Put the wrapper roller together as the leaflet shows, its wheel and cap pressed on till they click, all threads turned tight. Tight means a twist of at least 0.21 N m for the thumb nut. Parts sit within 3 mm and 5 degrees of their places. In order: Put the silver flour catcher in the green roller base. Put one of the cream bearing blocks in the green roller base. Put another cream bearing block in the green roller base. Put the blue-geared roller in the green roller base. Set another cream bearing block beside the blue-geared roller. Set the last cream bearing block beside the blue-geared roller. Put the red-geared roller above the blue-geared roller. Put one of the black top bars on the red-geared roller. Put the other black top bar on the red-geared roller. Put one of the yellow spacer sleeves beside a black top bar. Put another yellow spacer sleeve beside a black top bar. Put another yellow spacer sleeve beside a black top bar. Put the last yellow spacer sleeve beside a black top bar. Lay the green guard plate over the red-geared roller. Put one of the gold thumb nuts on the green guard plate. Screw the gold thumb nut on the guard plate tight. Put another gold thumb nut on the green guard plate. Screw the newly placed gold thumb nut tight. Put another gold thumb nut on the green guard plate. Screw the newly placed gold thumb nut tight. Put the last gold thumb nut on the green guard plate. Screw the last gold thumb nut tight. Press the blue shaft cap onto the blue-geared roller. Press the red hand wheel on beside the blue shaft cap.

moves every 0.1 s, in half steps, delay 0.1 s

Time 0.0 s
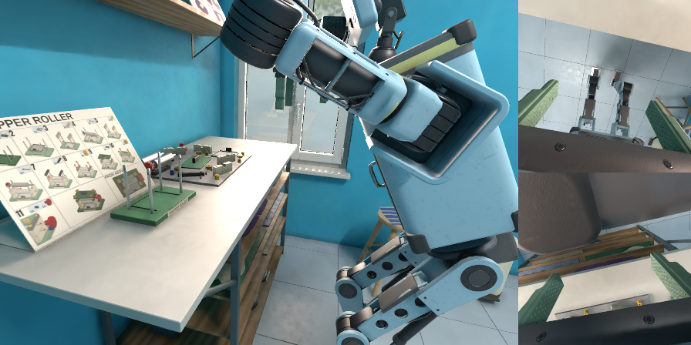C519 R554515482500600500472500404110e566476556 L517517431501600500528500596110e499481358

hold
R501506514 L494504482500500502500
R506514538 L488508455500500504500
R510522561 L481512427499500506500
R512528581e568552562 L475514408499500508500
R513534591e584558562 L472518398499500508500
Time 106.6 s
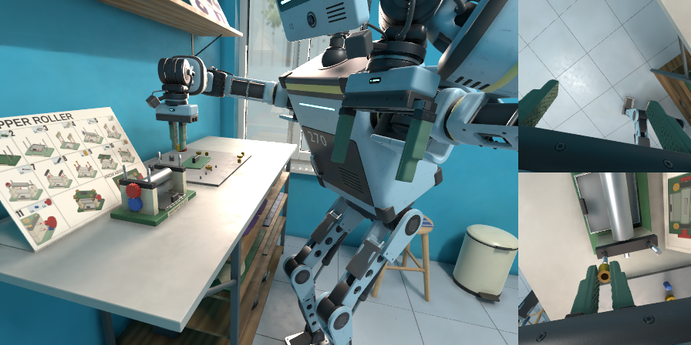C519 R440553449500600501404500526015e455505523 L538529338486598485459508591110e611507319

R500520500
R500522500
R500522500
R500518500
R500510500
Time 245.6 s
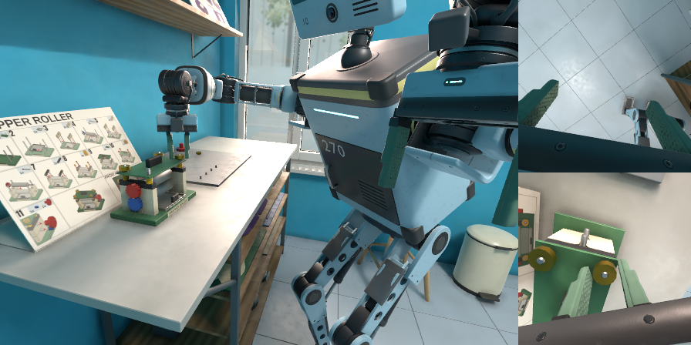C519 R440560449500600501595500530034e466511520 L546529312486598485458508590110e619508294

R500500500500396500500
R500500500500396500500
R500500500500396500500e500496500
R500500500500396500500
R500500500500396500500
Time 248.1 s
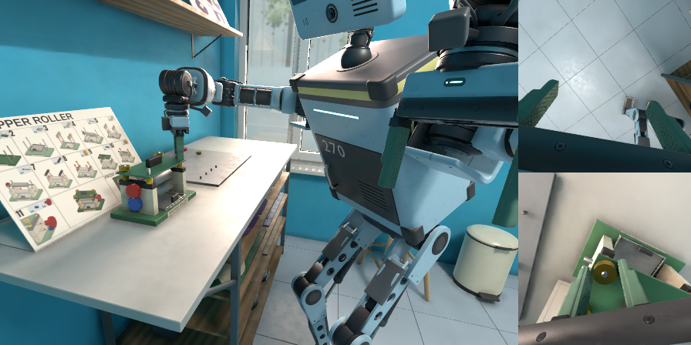C519 R440560449500600501549501413034e466514520 L546529312486598485458508590110e619508294

hold
R500500500500496500500
R500500500500500500466
hold
hold
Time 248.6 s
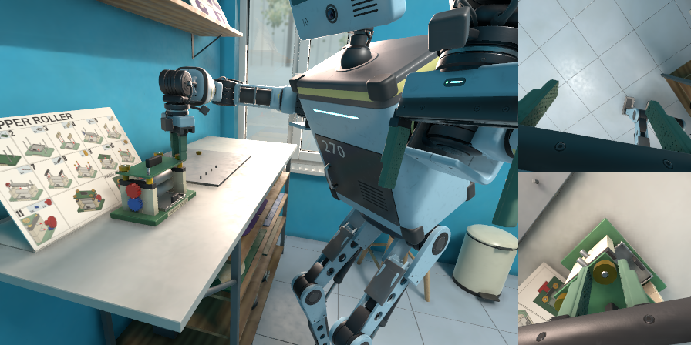C519 R440560449500600501570501429033e466513520 L546529312486598485458508590110e619509294

hold
R500500500500508500500
R500500500500544500500
R500500500500582500500
R500500500500600500500
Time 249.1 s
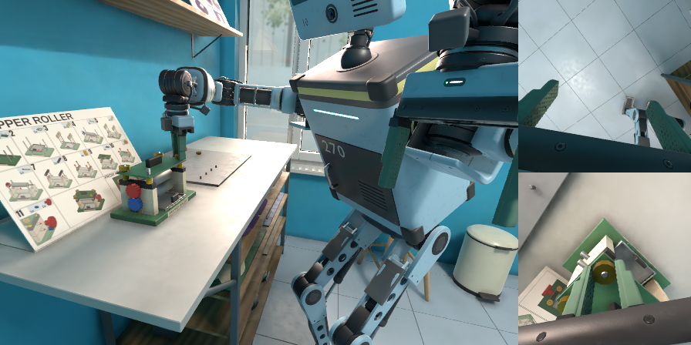C519 R440560449500600501559501420027e466513520 L546529312486598485458508590110e619509294

R500500500498604500500
R500500500498604500500e502494504
R500500500500604500500
R500500500500604502500
R500500500500604502500
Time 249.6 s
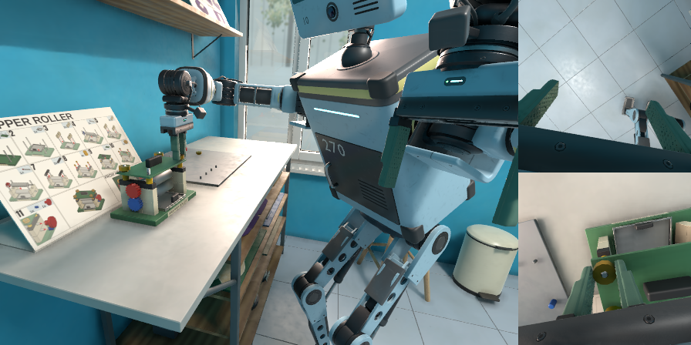C519 R440560449500600501468501405027e466513520 L546529312486598484458508590110e619508294

R500500502500604502500
R500500502498604502500e500496502
R500500502500604502500
R500500502500604502500
R500500502500604502500e502492504
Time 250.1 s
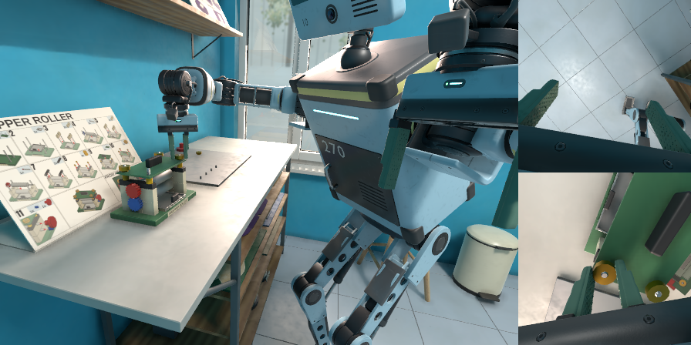C519 R440560449500600501403501474027e466513520 L546529312486598485458508590110e619509294

R500500502500604502500
R500500502500604502500
R500500502500604502500
R500500502500604502500
R500500502500604502500
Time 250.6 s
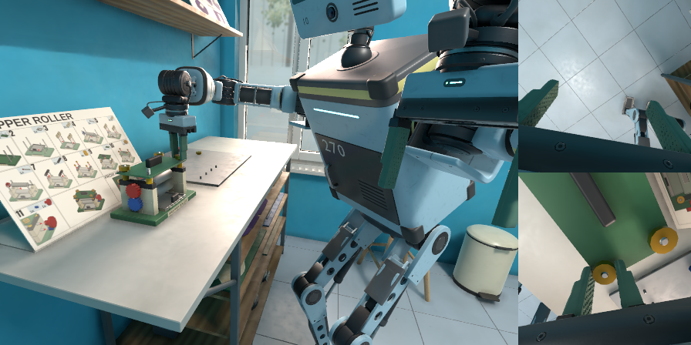C519 R440560449501600501424500566027e466512520 L546529312486598485458508590110e619508294

R500500502500604502500e500494500
R500500502502604502500
R500500502502604500500
R500500502500604500500
R500500502502604500500e500496500
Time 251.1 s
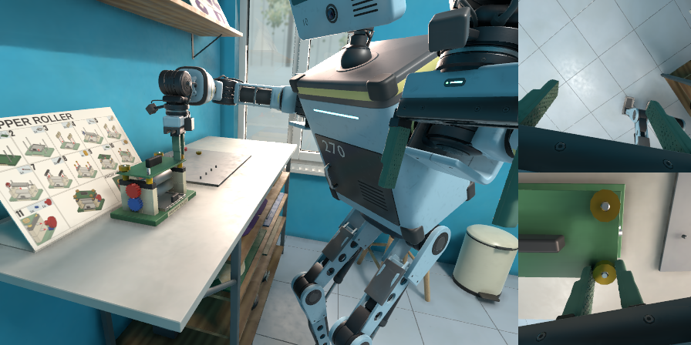C519 R440560449500600501513499599027e466512520 L546529312486598485458508590110e619508294

R500500500502596500500
R500500500500562500500
R500500500500524500500
hold
hold
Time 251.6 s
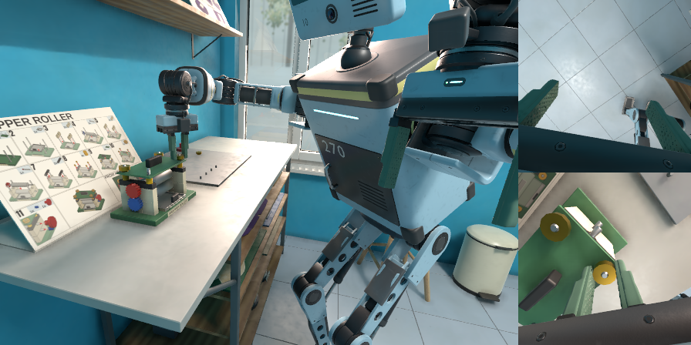C519 R440560449500600501571499571026e466512520 L546529312486598485458508590110e619509294

R500500500500538500500
R500502500500570500500
R500502500500552500500e500494498
R500502500500522500500
hold
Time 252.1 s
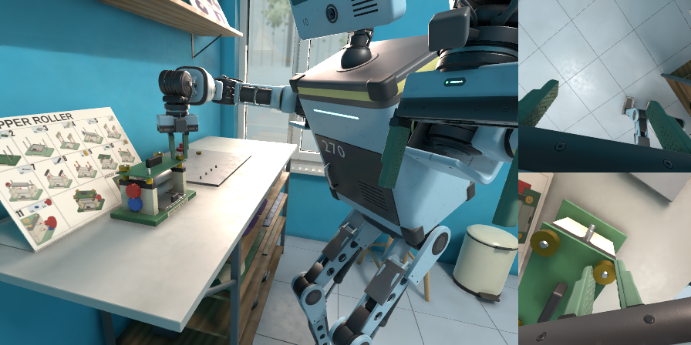C519 R440560449500600501589500545025e466512520 L546529312486598485458508590110e619508294

hold
R500500502500504500513
hold
hold
R500500500
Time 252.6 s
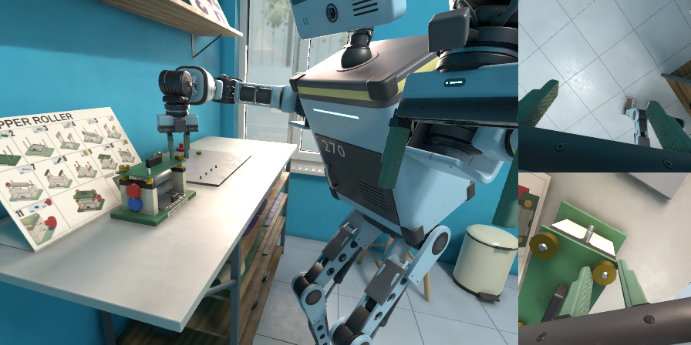C519 R440560449500600501590500543038e466511521 L546529312486598485458508590110e619508294

R500496498
R500476498
R500454502500498500500
R498444516500494500500
R495452537500488500500
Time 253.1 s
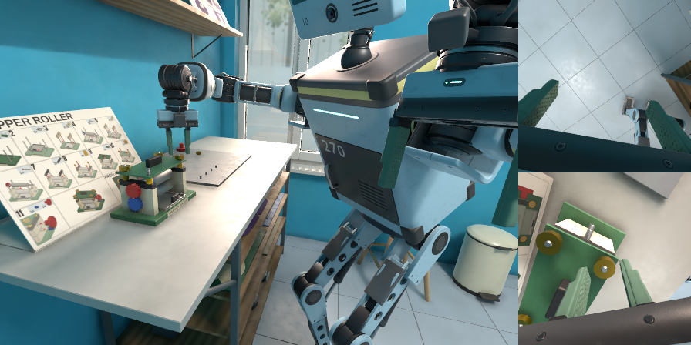C519 R440555449500600501590500543038e466509520 L546529312486598485458508590110e619508294

R494476561500476500500
R492502583500468500500
R489514593500464500500
R489516595502464500503
R489514593502464500500
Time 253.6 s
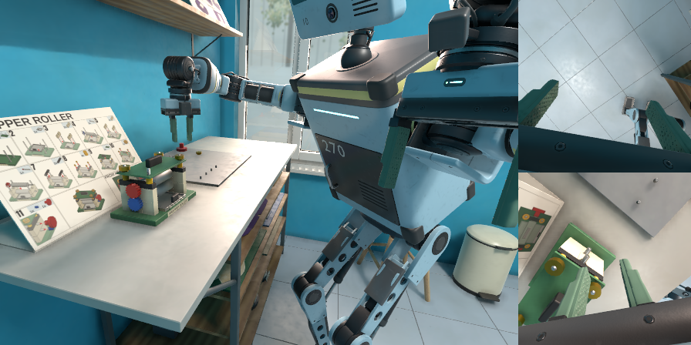C519 R439550467500600501578500562038e473510534 L546529312486598485458508590110e619508294

R489514593500464500500
R491516593500464500500
R491516595500462500500
R489516593502462500500
R489516593502464500500
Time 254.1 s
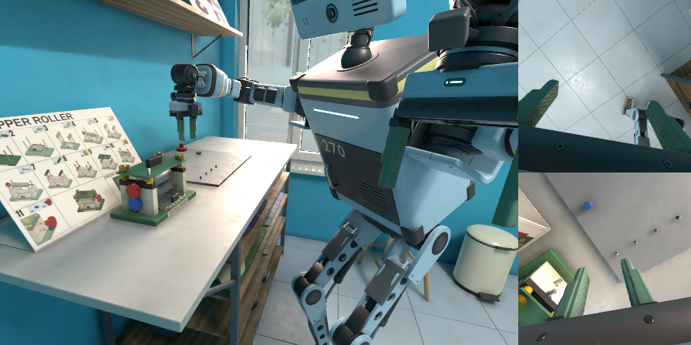C519 R436554493500600501552499585041e486513549 L546529312486598485458508590110e619508294

R489514593500464500500
R489516595500464500503
R489516593500464502500
R489516593500464502500
R489516593502462500500
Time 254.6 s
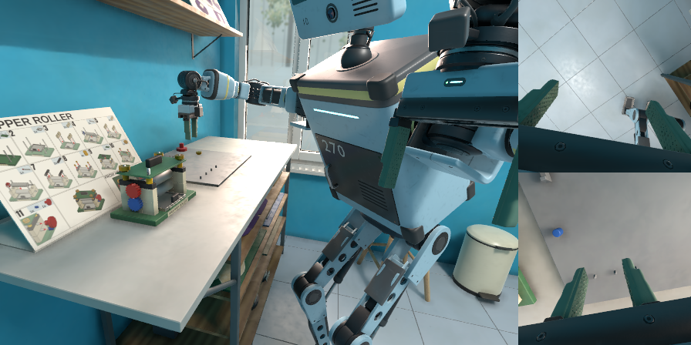C519 R434559519500600501521499598044e498514559 L546529312486598485458508590110e619508294

R489514593502462500500
R491514593500464500500
R491516593500464500500
R489516593502464500500
R489516595502464502500
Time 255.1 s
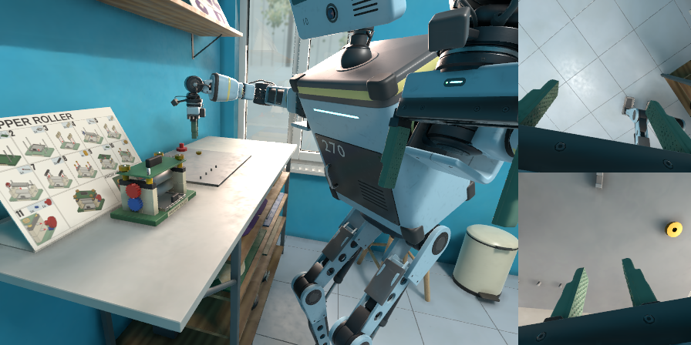C519 R432563545500600501486499599044e506514563 L546529312486598485458508590110e619508294

R489516593500462502500
R491514591500464500500
R492512583502468500500
R492512569502472500500
R494508539502482500500
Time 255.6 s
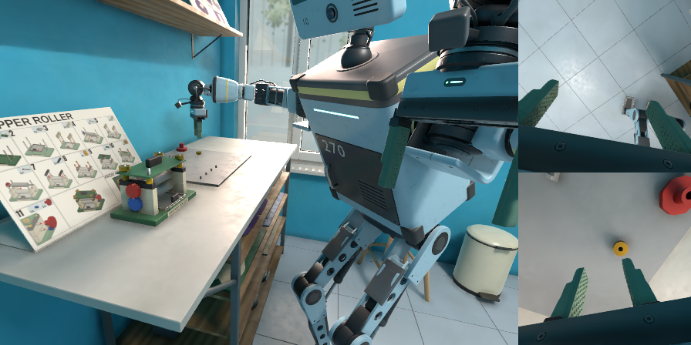C519 R430567570500600501455499589044e506514563 L546529312486598485458508590110e619508294

hold
R500500500
hold
hold
hold
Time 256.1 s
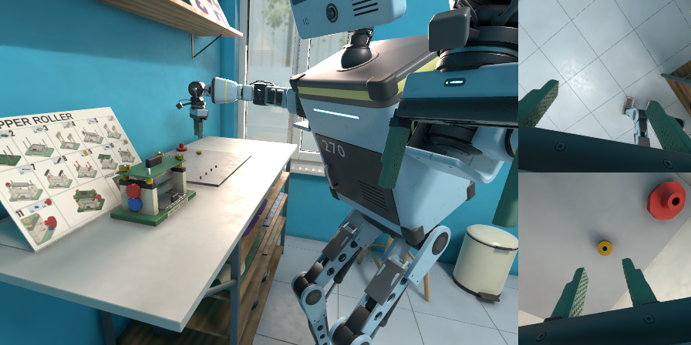C519 R429568575500600502448499585044e504515562 L546529312486598485458508590110e619508294

hold
R500502500
hold
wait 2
R500524500498504500500
R498550500498506500500
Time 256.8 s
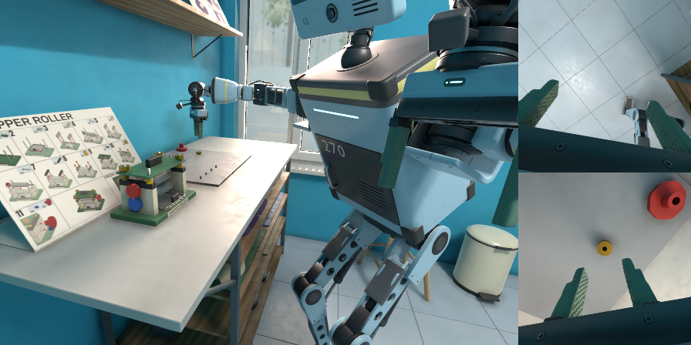C519 R429568575500600501448499586044e504515562 L546529312486598485458508590110e619508294

R498570500498506500500
R500576500500506500500
R500570500500504500500
R500556500
R500532500
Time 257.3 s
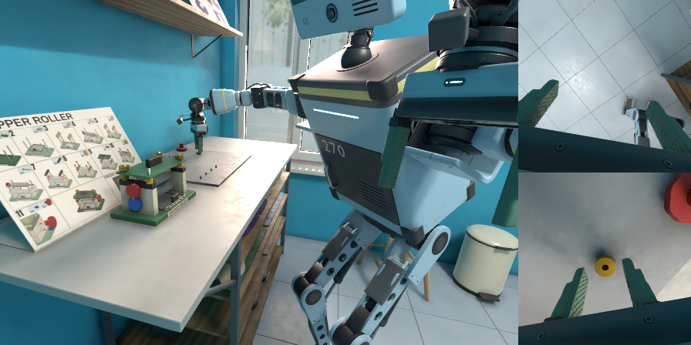C519 R429587575501600501453500588044e503517561 L546529312486598485458508590110e619508294

hold
hold
R500498500500500500460
R500500500500500500460
R500500500500500500460
R500500500500500500472
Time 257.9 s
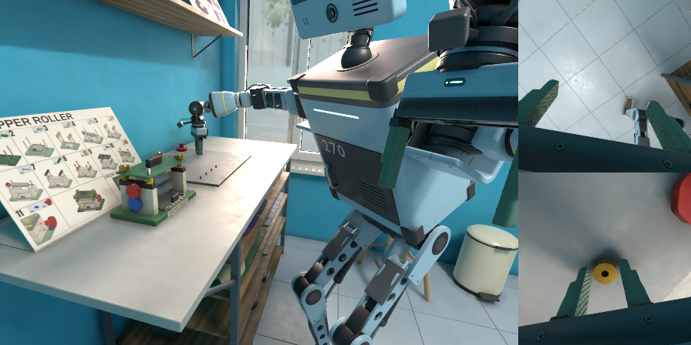C519 R429589575500600501453500588029e502517561 L546529312486598485458508590110e619508294

R500496500
R500474500
R500448500
R499426494
R500418482500498500500
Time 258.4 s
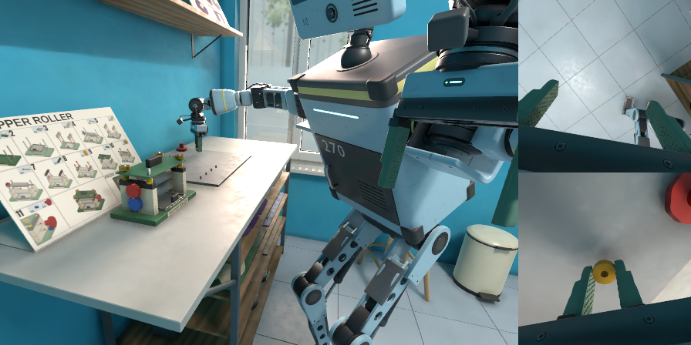C519 R429584575500600501453500588026e503516561 L546529312486598485458508590110e619508294

R502434462500486500500
R503456443500472500500
R503470427500464500500
R502480417500464500500
R502484411500464498500
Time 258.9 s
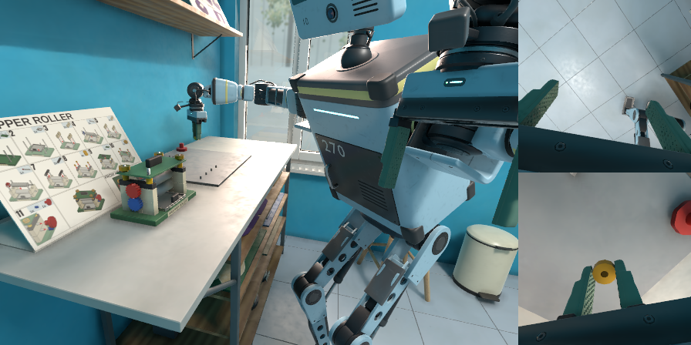C519 R429568563500600501438499578026e506514563 L546529312486598485458508590110e619508294

R502484411500462498500
R502484411500462500500
R504484411498464500500
R504484411498464498500
R502484413500462500500
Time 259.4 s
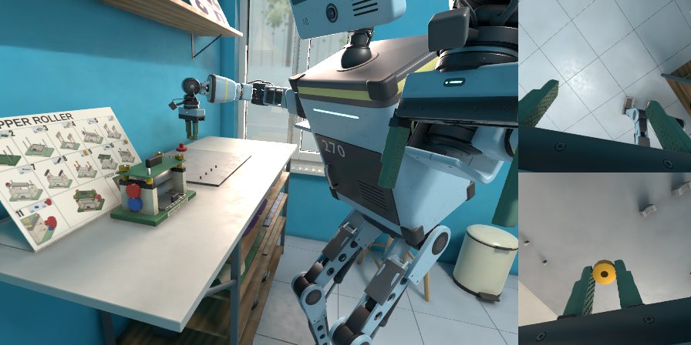C519 R429564539500600501415499552026e502515561 L546529312486598485458508590110e619508294

R502486413500462500500
R502484411500464500500
R502484413500464500500e464498475
R504484413500464500500e461494472
R504484413500462500500
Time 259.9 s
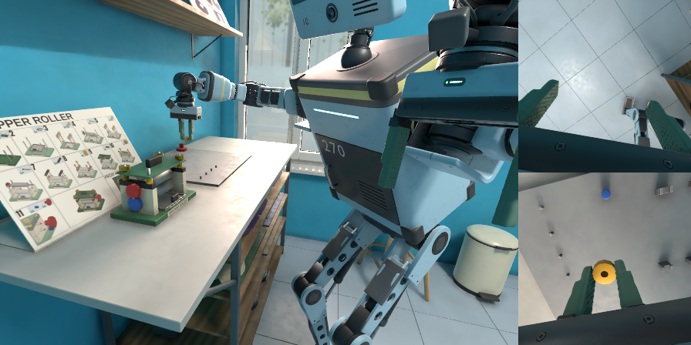C519 R429559515500600501402500519026e493516555 L546529312486598484458508590110e619508294

R504484413500462498500
R502484411498464498500
R502484411498464500500
R504484413500462500500
R504484413500464500500
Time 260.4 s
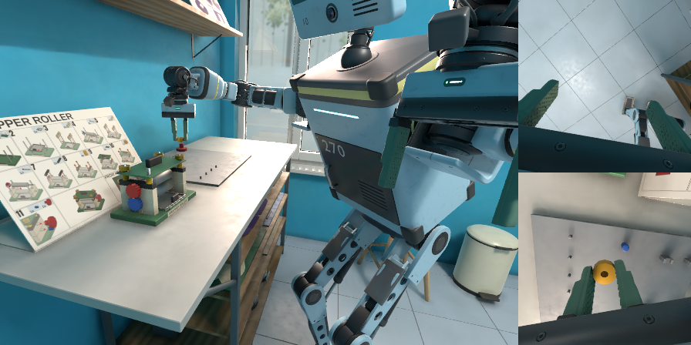C519 R430555491500600500401500484026e482516545 L546529312486598484458508590110e619508294

R502484413500464500500e458492444
R502484413500464500500e462490443
R502484413500464500500e464492439
R504484413498462500500
R504484415498462500500
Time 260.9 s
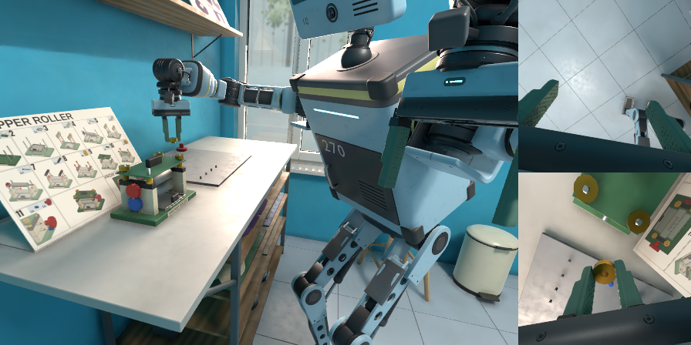C519 R430551467500600501413501451026e470514529 L546529312486598484458508590110e619508294

R502484415500464502500
R502488419500464502500
R503490423500464500500e482480439
R503490423500466500500e486468439
R502490419500468500500
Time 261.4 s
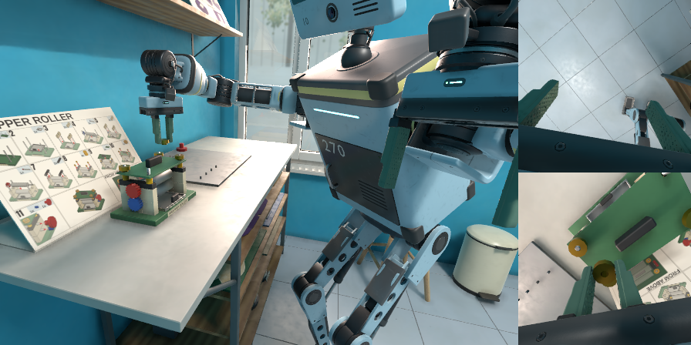C519 R430547445500600501435500424026e463511511 L546529312486598485458508590110e619508294

R502492413500466500500
R501498407500464500500
R503498409498466502500
R505502421498468502500
R501514448500478500500
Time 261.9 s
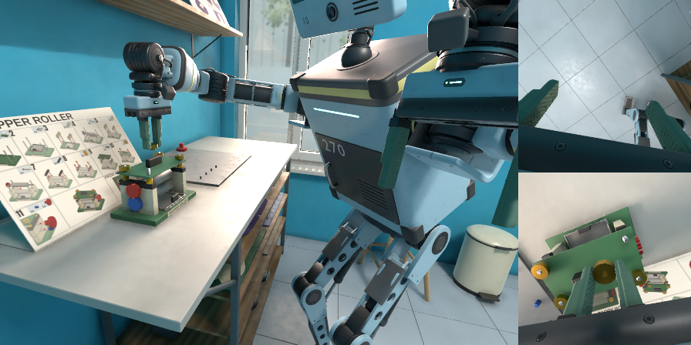C519 R430546421500600501463501407026e460508489 L546529312486598485458508590110e619508294

R500526474500490500500
R499520492
hold
hold
hold
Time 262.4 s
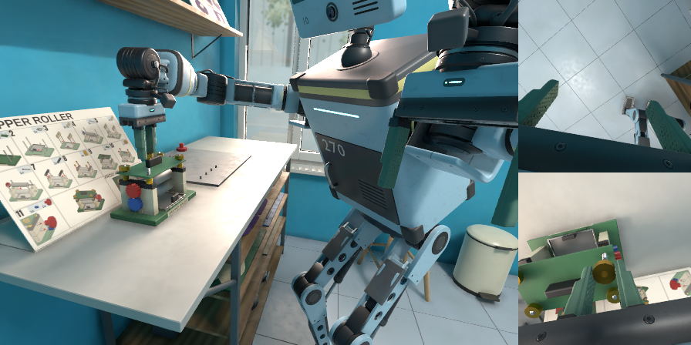C519 R430549413500600500473500404026e460509482 L546529312486598485458508590110e619508294

hold
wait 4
R498510500
R498522500502498500500
R498524500
R500520498
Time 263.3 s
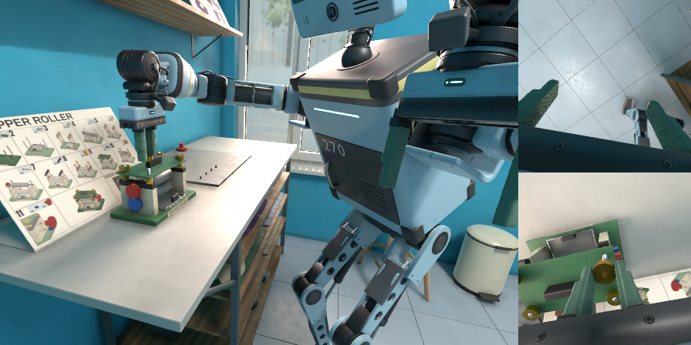C519 R430552413500600501474501404026e460510482 L546529312486598485458508590110e619508294

R500518500
R500516500
R500516500
R500516500
R500514500
